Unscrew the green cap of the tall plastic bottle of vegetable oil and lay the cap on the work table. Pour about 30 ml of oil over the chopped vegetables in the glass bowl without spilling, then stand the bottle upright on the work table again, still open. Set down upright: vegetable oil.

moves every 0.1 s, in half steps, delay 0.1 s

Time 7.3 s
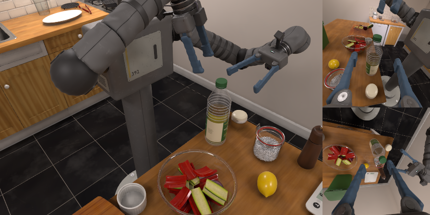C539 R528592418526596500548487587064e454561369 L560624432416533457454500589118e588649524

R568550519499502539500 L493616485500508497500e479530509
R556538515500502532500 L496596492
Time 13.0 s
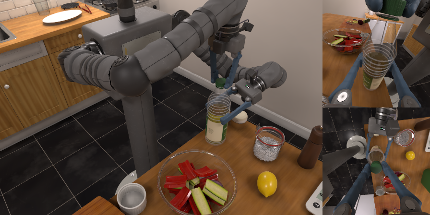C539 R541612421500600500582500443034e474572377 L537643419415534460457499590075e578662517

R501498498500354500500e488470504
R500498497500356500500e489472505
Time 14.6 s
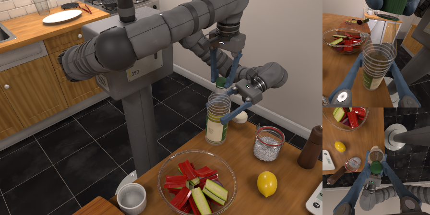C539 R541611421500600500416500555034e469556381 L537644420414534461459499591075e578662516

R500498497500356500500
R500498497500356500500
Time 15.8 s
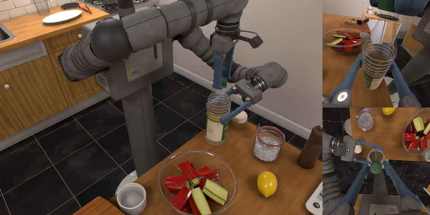C539 R541611421500600500442500419047e467553382 L537644420414534461459500591075e578662517

R500500500500542500500
R500500500500586500500e505510496
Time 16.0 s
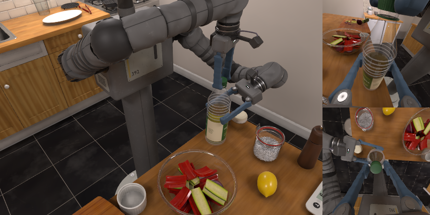C539 R541611421500600500441500420047e467553382 L537644420414534461459500591075e578662517

R500500500500620500500
R500500500500636500500
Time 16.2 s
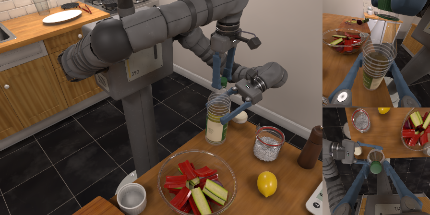C539 R541611421500600500423500436047e468554382 L537644420414534461459500591075e578662517

R500500500500640500500
R500500500500642500500
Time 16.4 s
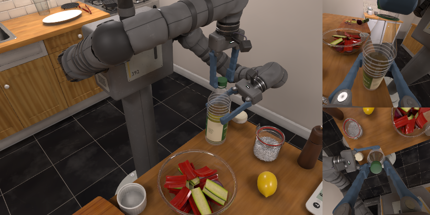C539 R541611421500600500405500469047e468555381 L537644420414534461459500591075e578662517

R500500500500642500500
R500500500500644500500e506516495
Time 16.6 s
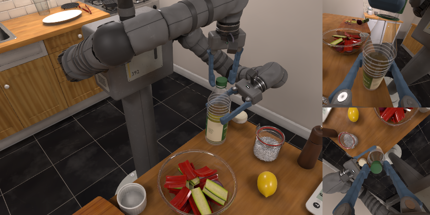C539 R541611421500600500400500508047e468555381 L537644420414534461459500591075e578662516

R500500500500644500500e507518493
R500500500500636500500
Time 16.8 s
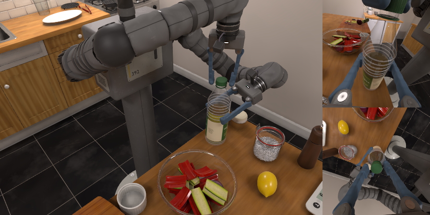C539 R541611421500600500411500546047e469557381 L537644420414534461459500591075e578662516

R500502500500598500500
R500500500500556500500
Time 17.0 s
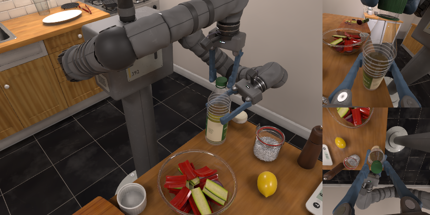C539 R541611421500600500434500575047e469558380 L537644420414534461459500591075e578662516

hold
R500500500500508500483
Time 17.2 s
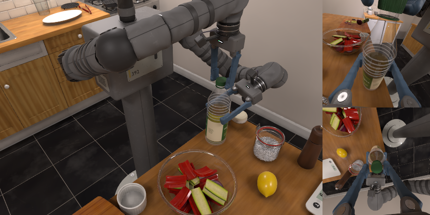C539 R541611421500600500445500584047e469558380 L537644420414534461459500591075e578662516

hold
hold
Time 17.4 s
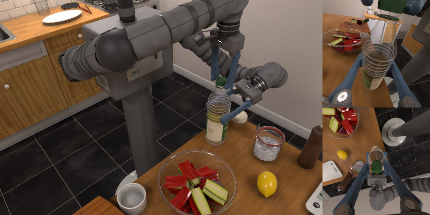C539 R541611421500600500447500585047e469558380 L537644420414534461459500591075e578662517

hold
hold
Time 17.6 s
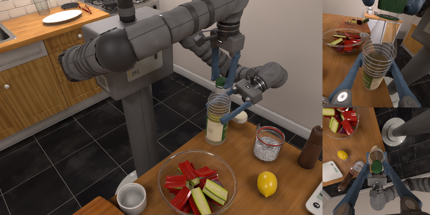C539 R541611421500600500447500585035e469558380 L537644420414534461459499591075e578662516

hold
R501500498500492500495
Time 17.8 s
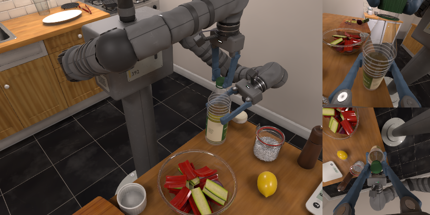C539 R541611421500600500447500585034e469558380 L537644420414534461459499591075e578662516

R501500498500456500500
R501500498500414500500
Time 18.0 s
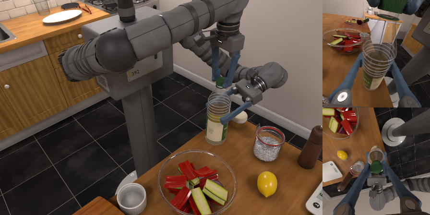C539 R541611421500600500445500584034e469558380 L537644420414534461459499591075e578662516

R500498500500380500500
R500498500500364500500
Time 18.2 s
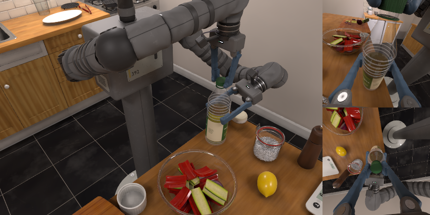C539 R541611421500600500427500568034e469557381 L537644420414534461459499591075e578662516

R500498500500358500500
R500498500500358500500e496492502
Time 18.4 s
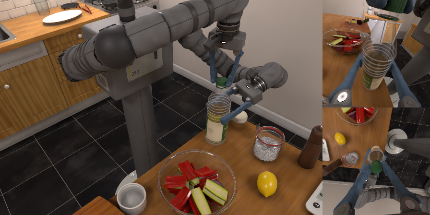C539 R541611421500600500407500536034e468555381 L537644420414534461459499591075e578662516

R501498498500356500500
R501498498500356500500
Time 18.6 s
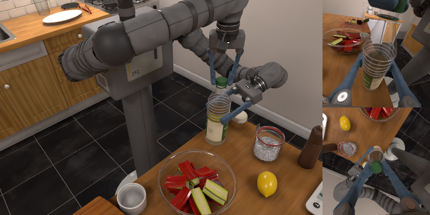C539 R541611421500600500400500498034e468555381 L537644420414534461459499591075e578662516

R500498497500356500500
R498498499500364500500
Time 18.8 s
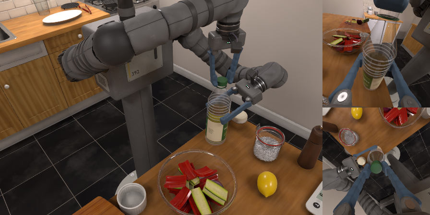C539 R541611421500600500409500459034e468554382 L537644420414534461459499591075e578662516

R498496499500402500500
R500492500500444500500
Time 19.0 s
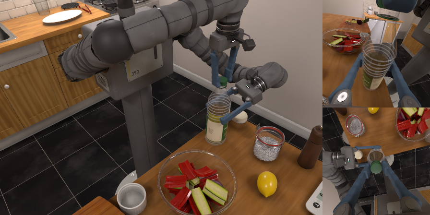C539 R541611421500600500430500429034e467553382 L537644420414534461459499591075e578662516

hold
hold
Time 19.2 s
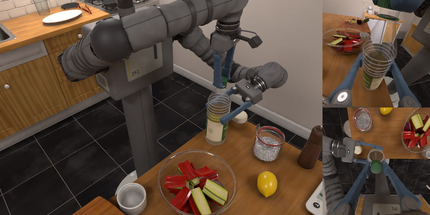C539 R541610421500600500441500419034e467553382 L537644420414534461459500591075e578662516

hold
hold
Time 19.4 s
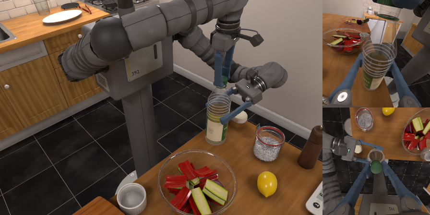C539 R541610421500600500442500419034e467552383 L537644420414534461459500591075e578662517

hold
R500494500
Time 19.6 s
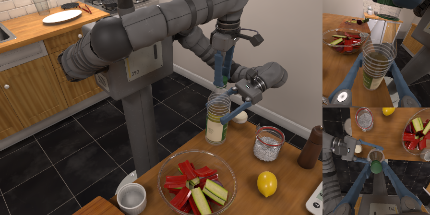C539 R541610421500600500442500419034e467552383 L537644420414534461459500591075e578662517

R497488498
R487478491500502500500
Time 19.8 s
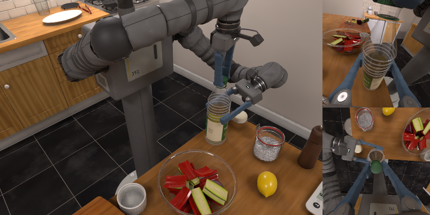C539 R541609421500600500442500419034e467552383 L537644420414534461459500591075e578662516

R475474480500504500500
R454474465500510500500
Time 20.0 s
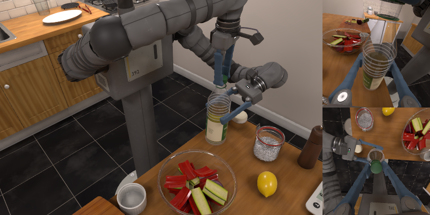C539 R540608420500600500442500419034e465551382 L537644420414534461459500591075e578662516

R437482450500514500500
R424506444499518502500
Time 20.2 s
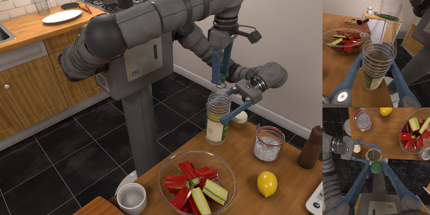C539 R536606418500600500440500420034e460550379 L537644420414534461459500591075e578662517

R421534442500520503500
R431570449500522503500
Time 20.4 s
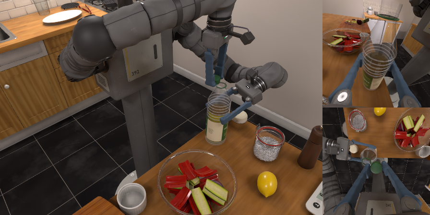C539 R530606413501600500436500423034e454551375 L537644420414534461459500591075e578662517

R444598458500524503500e452564439
R454622468500524500500
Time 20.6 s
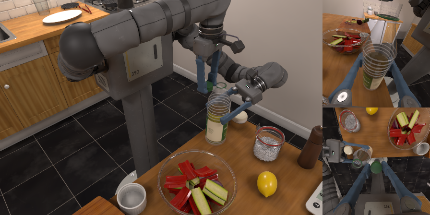C539 R525611409500600500431500428034e450555370 L537644420414534461459500591075e578662517

R462634473500524500500
R466640476500524500500
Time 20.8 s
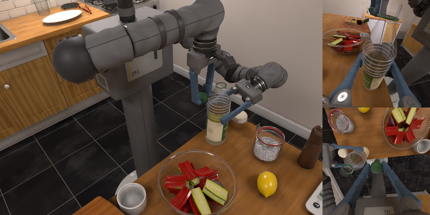C539 R521621406500600500426500432034e447562366 L537644420414534461459500591075e578662517

R469642478500524500500
R472644480500524500500
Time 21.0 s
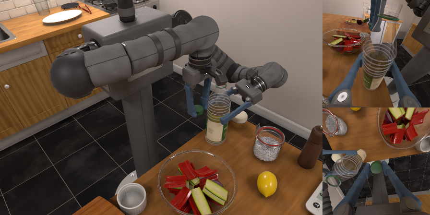C539 R519632404500600500422500437034e446569362 L537644420414534461459500591075e578662517

R476644483500522500500
R479642488500522500500
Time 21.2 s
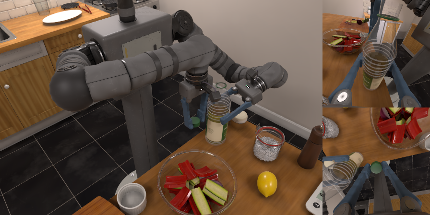C539 R517644402500600500418500443034e445575360 L537644420414534461459500591075e578662517

R486638492500522500500
R491628496500520500500
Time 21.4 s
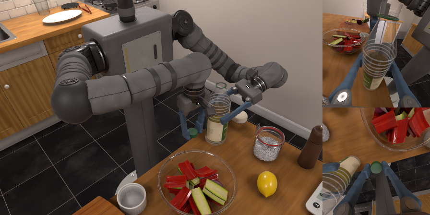C539 R515655401499600500415500448034e444582358 L537644420414534461459500591075e578662517

R496612499500516500500
R500588500e505562493
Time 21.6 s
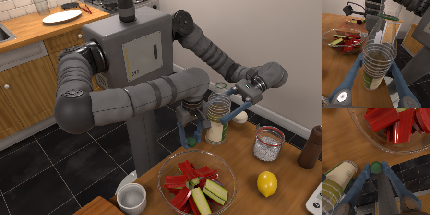C539 R514666401499600500412499453034e445588357 L537644420414534461459500591075e578662517

R500564500500506497500
R500542500
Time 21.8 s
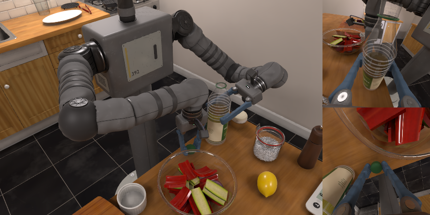C539 R514673401499600500411499455034e446592357 L537644420414534461459500591075e578662517

R500526500
hold
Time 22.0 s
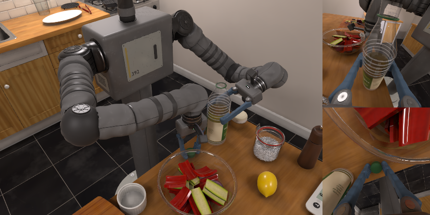C539 R514676401500600500410500456034e445594357 L537644420414534461459500591075e578662517

hold
hold
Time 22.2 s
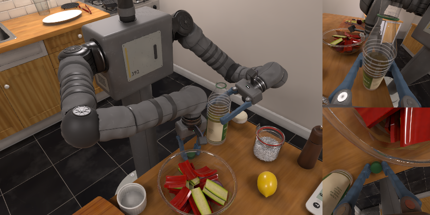C539 R514677401500600500410500456034e445595357 L537644420414534461459500591075e578662517

hold
R500500500500500500510
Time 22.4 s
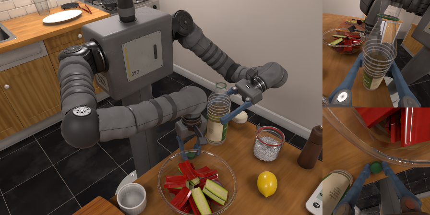C539 R514677401500600500410500456034e445595357 L537644420414534461459500591075e578662517

hold
R500500500500500500509
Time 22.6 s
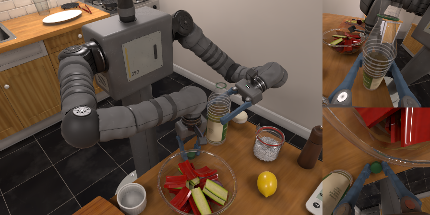C539 R514677401500600500410500456034e445595357 L537644420414534461459500591075e578662517

R500496500
R498488499500500500506
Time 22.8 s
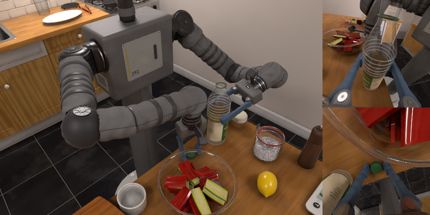C539 R515677401500600500410500456044e445595357 L537644420414534461459500591075e578662517

R498472499
R498450499500500500508
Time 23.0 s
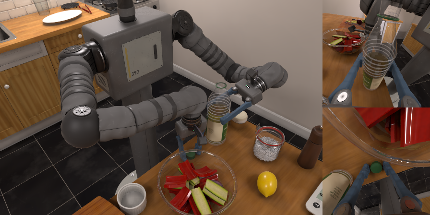C539 R514676401500600500410500456043e445594357 L537644420414534461459500591075e578662517

R498424499
R491402491496500499500 L500496500
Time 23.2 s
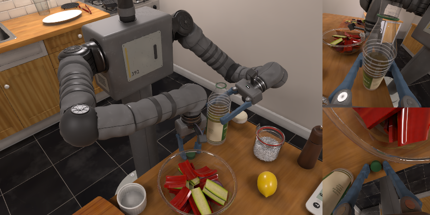C539 R514672401500600500410500456046e444591357 L537644420414534461459500591075e578662517

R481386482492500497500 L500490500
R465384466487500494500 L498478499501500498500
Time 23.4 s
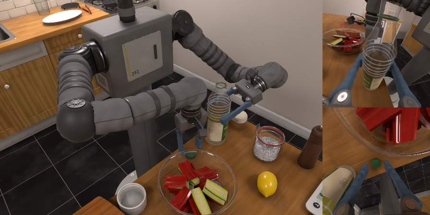C539 R514664400501600499410500456052e442585357 L537644420414534461459500591075e578662516

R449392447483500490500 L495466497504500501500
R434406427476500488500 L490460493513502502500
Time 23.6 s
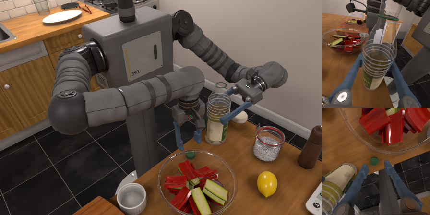C539 R511655397503600496410501456052e436579357 L537642420414534461459499591076e579661515

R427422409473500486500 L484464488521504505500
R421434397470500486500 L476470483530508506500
